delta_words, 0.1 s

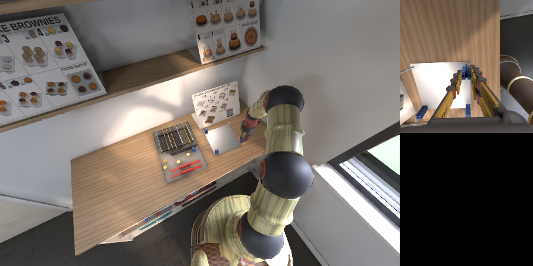R 322 942 591, 0 100 0, 37 0 -93, 21. Base. Camera 1866, 0 83 56, 100 0 0

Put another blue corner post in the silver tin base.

R down 14 tipaway 0 close 10 B500500500
